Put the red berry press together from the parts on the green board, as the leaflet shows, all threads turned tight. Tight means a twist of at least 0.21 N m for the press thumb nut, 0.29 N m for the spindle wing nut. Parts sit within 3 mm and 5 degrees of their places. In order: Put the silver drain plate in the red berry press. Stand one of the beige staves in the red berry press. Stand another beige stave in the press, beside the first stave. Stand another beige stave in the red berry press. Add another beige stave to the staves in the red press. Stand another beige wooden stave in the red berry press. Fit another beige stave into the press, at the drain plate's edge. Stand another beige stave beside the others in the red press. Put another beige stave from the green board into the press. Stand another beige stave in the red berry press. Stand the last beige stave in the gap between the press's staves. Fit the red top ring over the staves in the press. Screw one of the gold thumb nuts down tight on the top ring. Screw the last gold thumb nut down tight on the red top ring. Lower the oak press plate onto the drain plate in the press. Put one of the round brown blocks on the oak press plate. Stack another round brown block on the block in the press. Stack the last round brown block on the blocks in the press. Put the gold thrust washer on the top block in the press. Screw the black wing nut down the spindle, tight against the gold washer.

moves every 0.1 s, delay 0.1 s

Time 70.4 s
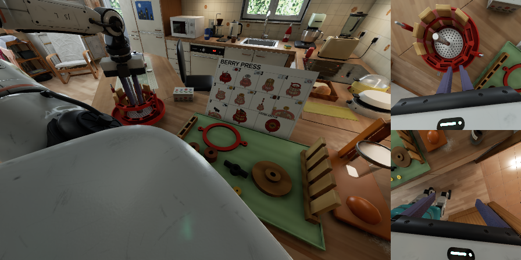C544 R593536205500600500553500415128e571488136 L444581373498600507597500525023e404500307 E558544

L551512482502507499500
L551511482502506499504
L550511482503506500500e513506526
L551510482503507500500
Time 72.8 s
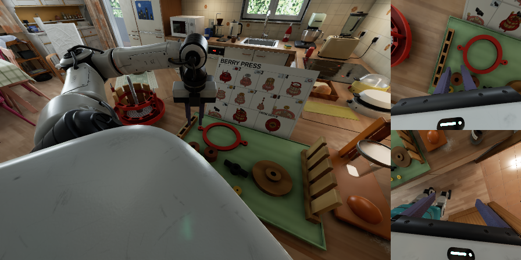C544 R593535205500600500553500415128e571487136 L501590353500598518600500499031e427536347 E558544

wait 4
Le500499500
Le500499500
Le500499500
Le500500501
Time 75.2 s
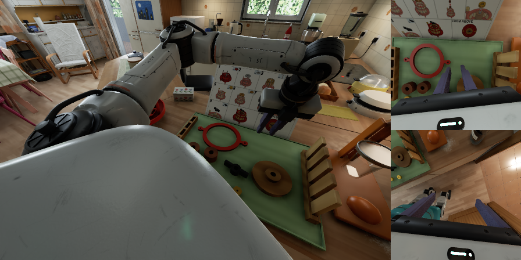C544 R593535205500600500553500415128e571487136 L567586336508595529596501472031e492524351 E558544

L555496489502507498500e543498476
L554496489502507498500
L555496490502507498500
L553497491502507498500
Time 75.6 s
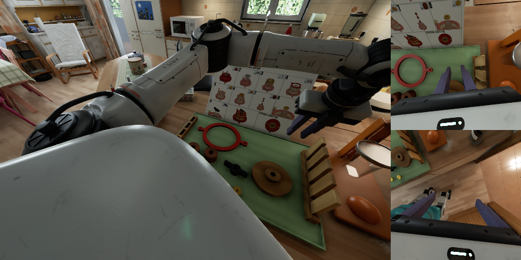C544 R593535205500600500553500415128e571487136 L591584331512594532593501462031e511522340 E558544

L548498492502506498500
L537500494502505498500
L524501496
L512501498
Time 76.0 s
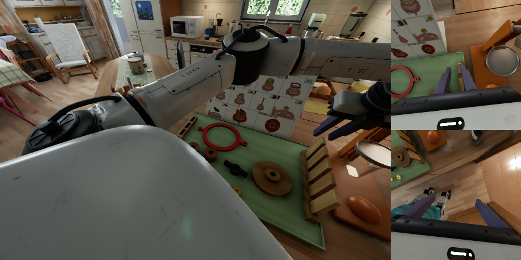C544 R593535205500600500553500415128e570487136 L609583328516593534590501455031e525523326 E558544

L504501499500501499500
hold
hold
L500509500500500500497
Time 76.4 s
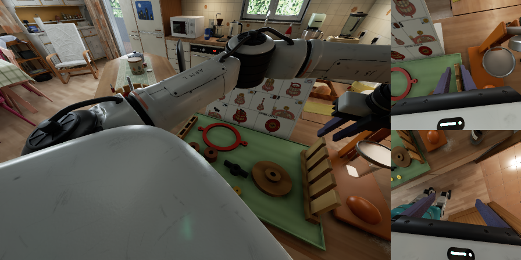C544 R593535205500600500553500415128e571487136 L611583328517593534589500455031e527524323 E558544

L501518500500500500492
L500521500
L500518500
L500511500
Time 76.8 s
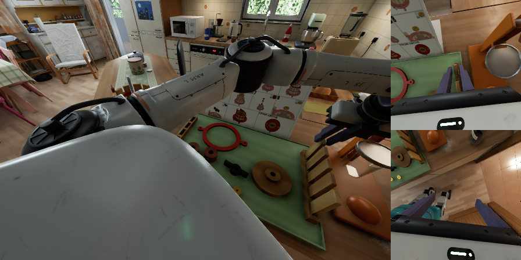C544 R593535205500600500553500415128e571487136 L611590328517593534589500455023e527527324 E558544

hold
hold
L500499499499500499477
hold
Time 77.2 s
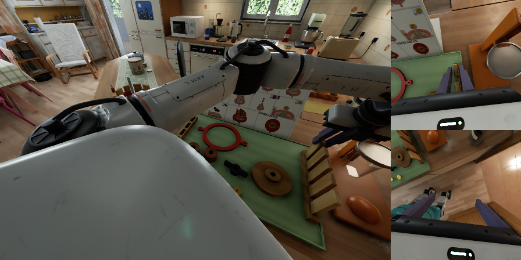C544 R593535205500600500553500415128e571487136 L612592328517593533589500455013e527528324 E558544

L500500500500500500500
hold
hold
hold
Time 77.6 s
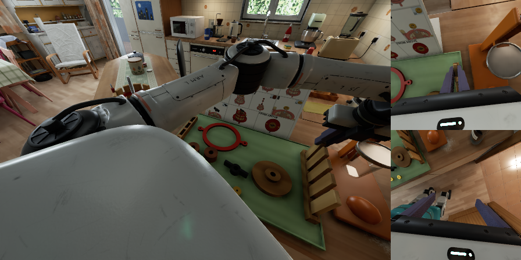C544 R593535205500600500553500415128e571487136 L612592328517593533589500455011e527528325 E558544

L500490500
L499480501
L496477502
L489480505500498500500
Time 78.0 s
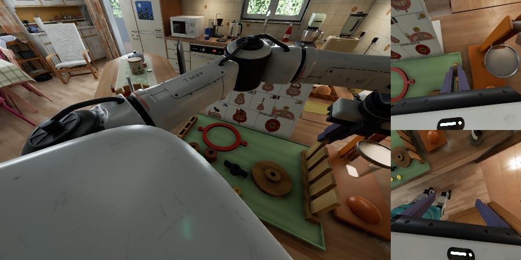C544 R593535205500600500553500415128e571488136 L611587328517593533589499455011e527526324 E558544

L476485512500496500500
L462490517500494501500
L454493521500493501500
L450494522500493501500
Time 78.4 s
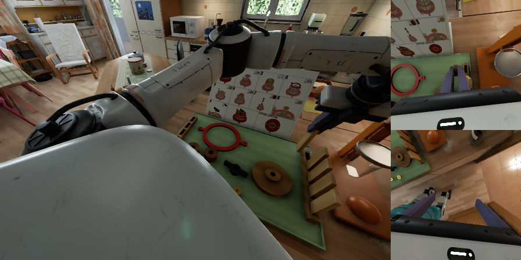C544 R593535205500600500553500415128e571488136 L599581333515593535592499460011e519522332 E558544

L449495523499492501500
L449496523499492501500
L449496523500492501500e457497522
L449496523500492501500e456497519
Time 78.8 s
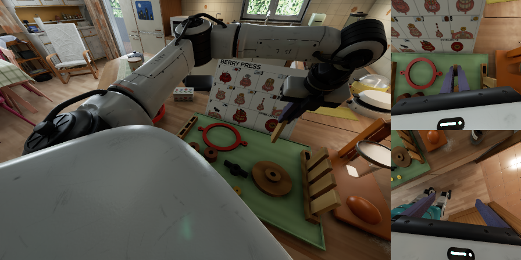C544 R593535205500600500553500415128e571488136 L577579344512593536596499471011e502520345 E558544

L448497523500492501500e456500516
L448497523500492501500
L449497523499492501500
L449496523499492501500
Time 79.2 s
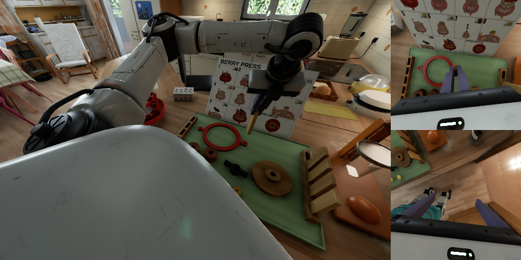C544 R593535205500600500553500415128e571488136 L555577354508593537598499482011e482520353 E558544

L449496523500492501500
L449496523500492501500
L449497523500492501500
L450497523500492501500
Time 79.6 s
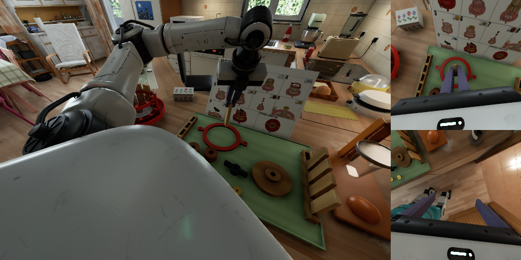C544 R593535205500600500553500415128e571488136 L533575364503593537600499494011e461524355 E558544

L450496523500492501500
L450496522500492501500
L450496522500492501500
L449496523500492501500
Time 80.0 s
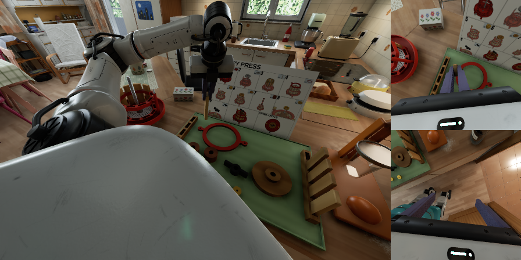C544 R593535205500600500553500415128e571488136 L511574374498593537600500505011e442531353 E558544

L450494523501492500500
L450493522501492500500
L450490522500492501500
L453488521500493501500
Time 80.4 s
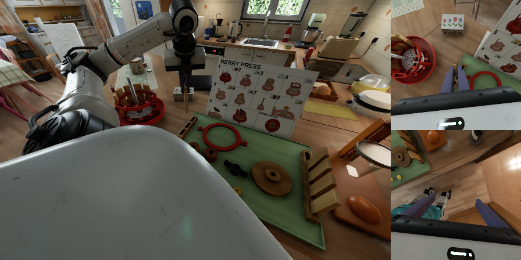C544 R593535205500600500553500415128e571488136 L489571384494593537599499517011e427538347 E558544

L462487517500494501500
Re500500500 L470487513501495501500e489498492
L474487512501496501500e490494493
Re501499499 L471485513500496501500e489491492
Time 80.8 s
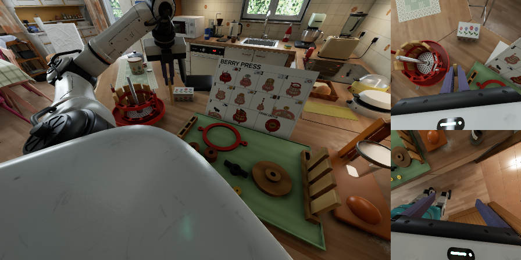C544 R593535205500600500553500415128e571488136 L473565391491593536597500525011e419540342 E558544

Re501501500 L464480517500494500500e488487490
L459477518500493500500e489486489
L461474518501494500500e492484491
L467476515501495500500e494485493
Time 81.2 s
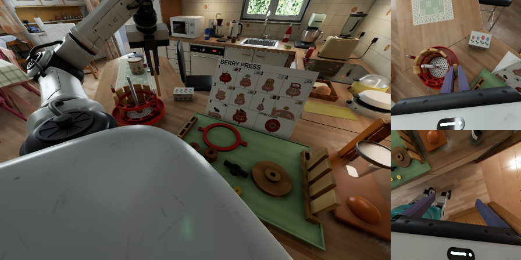C544 R593536205500600500553500415128e571488136 L457557398488593534594500534011e415535338 E558544

L478481510501497500500e497486495
L487487506501498501500e498491497
hold
hold
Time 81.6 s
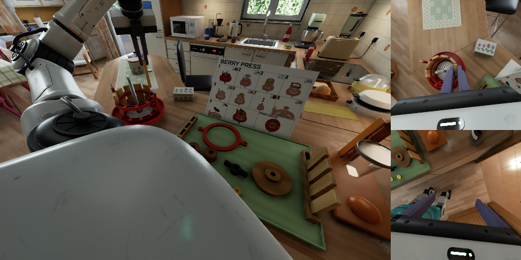C544 R593536205500600500553500415128e571488136 L448550402486593534593500538011e413530336 E558544

hold
hold
L500510500e493495492
L500521500e488490486
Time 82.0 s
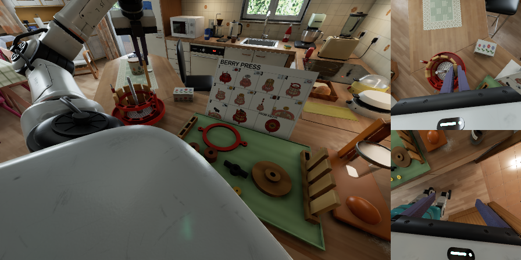C544 R593536205500600500553500415128e571488136 L448550402486593535593500538011e413530336 E558544

L499524500e487489484
L500522500500500499500e490488486
L500520500
L500520499
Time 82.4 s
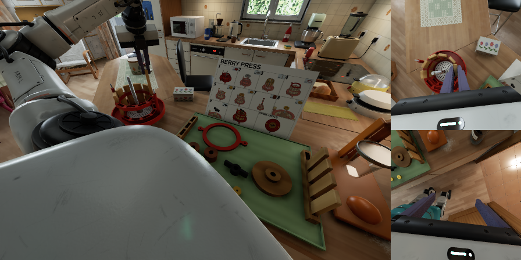C544 R593535205500600500553500415128e571488136 L448560403486593534592500538011e408524330 E558544

L500527500
L500535500
L500533500
L500527500
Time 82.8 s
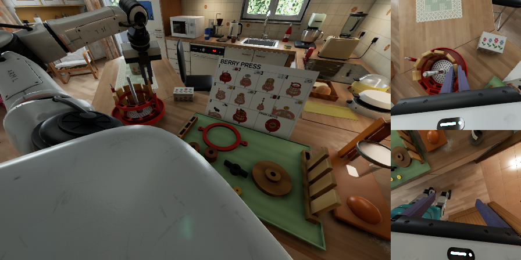C544 R593535205500600500553500415128e571488136 L448573402486593534592500538011e406524327 E558544

L500521500
L500516500500500500510
L500508500500500500508
hold
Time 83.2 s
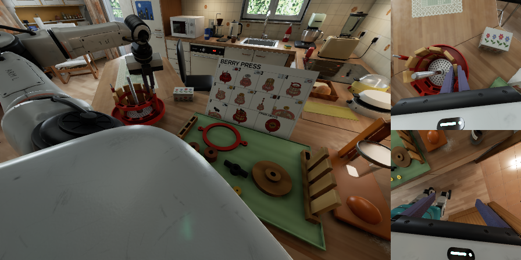C544 R593535205500600500553500415128e571488136 L448581402486593534592500538011e405523326 E558544

hold
hold
L500500500
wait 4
L500490500
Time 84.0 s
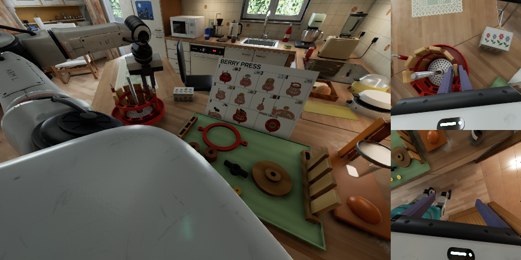C544 R593535205500600500553500415128e571488136 L448581403486593534592500538019e405523326 E558544

L501481499e501502502
L505479498499501500500e503503505
L511483497499502500500e505502507
L523495492499503499500e507505510
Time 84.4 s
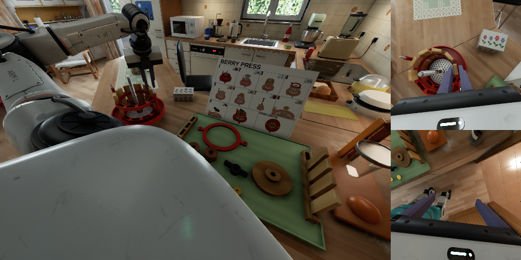C544 R593535205500600500553500415128e571488136 L450574402487593534593500537019e406524327 E558544

L536508488498505499500e510508514
L543516485497506499500e514507517
L546520483497507499503
L548521482497507499500
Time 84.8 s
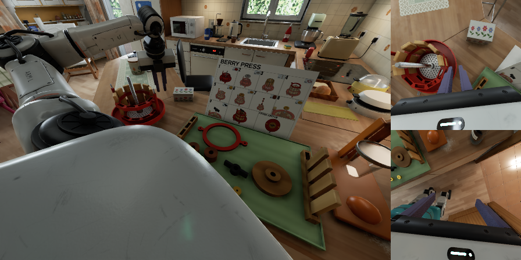C544 R593535205500600500553500415128e571488136 L465578396490594532595500530019e410527332 E558544

L549519481497507499505
L549514480497507499500
L549509479497507499500
L550505479496508499500
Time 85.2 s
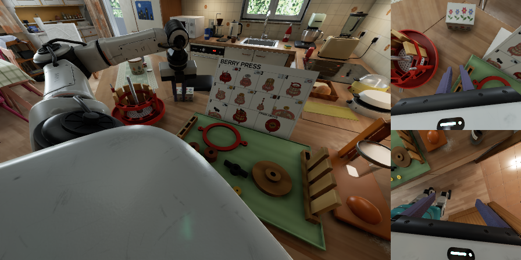C544 R593535205500600500553500415128e571488136 L487585388494596529598500520024e419532342 E558544

L550502478496508499504
L550501477497507499500
L549500477497507500500
L549499476496508500500e546516514
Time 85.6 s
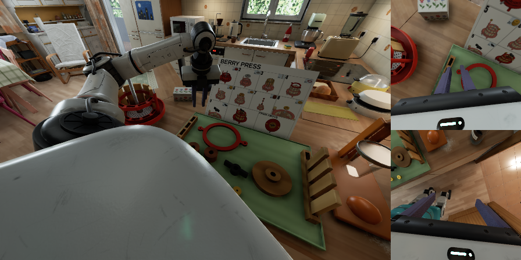C544 R593535205500600500553500415128e571488136 L509586378498597524600500508028e436542351 E558544

L549499475496508500504e547506511
L548500475497507500500e544499508
L548499474497508499500e543494505
L548499473497508499500e539486503
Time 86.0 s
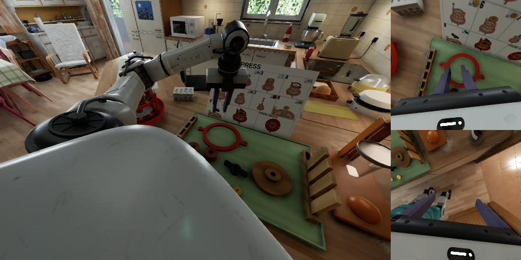C544 R593535205500600500553500415128e571488136 L530586366500598519600501497032e457545356 E558544

L548500473497508500500e540482501
L547499473497507500500e542483498
Re500499499 L547498473496507500500e542488494
L546499472496508499500e544492491
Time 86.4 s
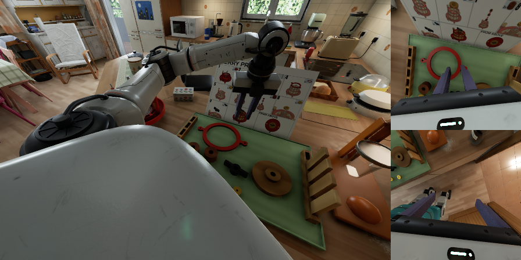C544 R593535205500600500553500415128e571488136 L551585354501599514599501485032e476539356 E558544

L545500471497508500500e543491488
L546499471497507500500e542489485
L546499470497507500500e544492481
L545499469497508500500
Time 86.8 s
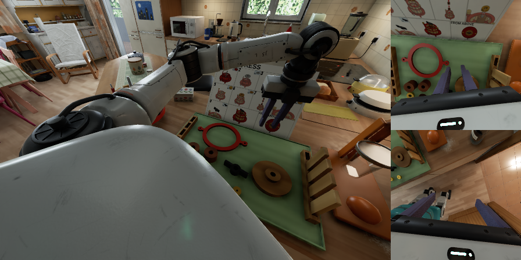C544 R593535205500600500553500415128e571488136 L571585342501600509597501474032e495535351 E558544

L544499469497508500500
L544499469497507500500
L543499469497507500500
L541499470497507500500
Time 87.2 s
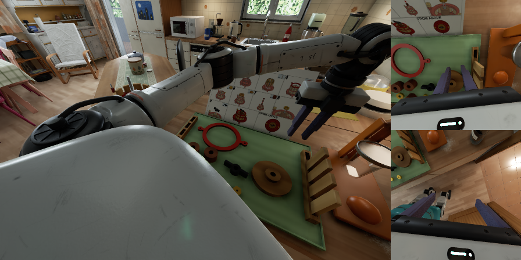C544 R593535205500600500553500415128e571488136 L590584328500600504593501464032e515533339 E558544

L537499472498507500500
L528499479499505500500
L518500486499503499500
L509500494
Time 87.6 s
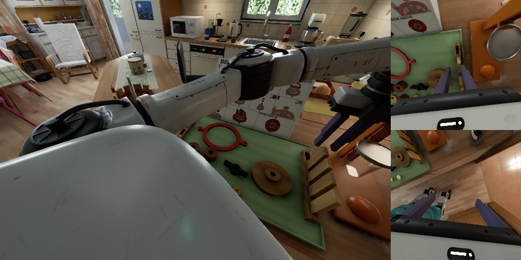C544 R593535205500600500553500415128e571488136 L604584317499600500590501456032e530530322 E558544

hold
hold
hold
L501510499500500500497
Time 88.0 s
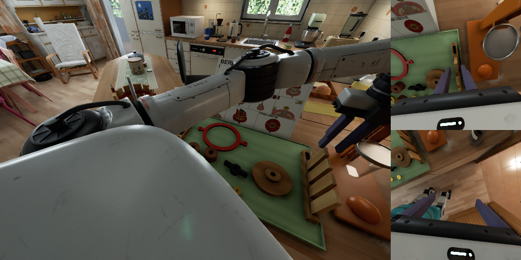C544 R593535205500600500553500415128e571488136 L605584316500600500589500455032e531530319 E558544

L501518499500500500491
L501521500
L501518501
L500511500
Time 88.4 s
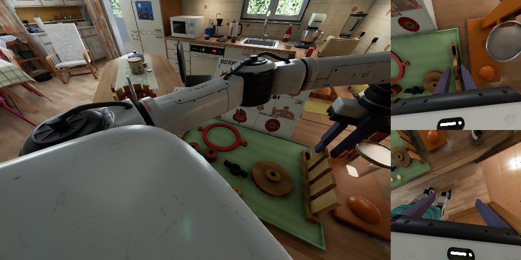C544 R593535205500600500553500415128e571488136 L606591316500600500589500455023e531533320 E558544

hold
hold
L500500500500500500477
hold
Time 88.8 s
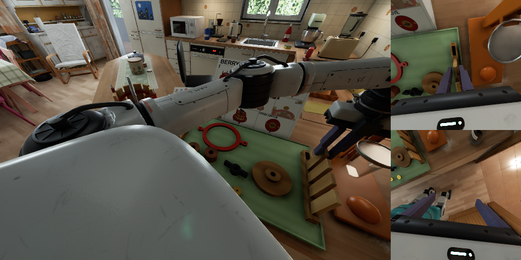C544 R593535205500600500553500415128e571488136 L606593316500600500589500455013e531535320 E558544

hold
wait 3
L500490500
L499480500
L495477501500499500500
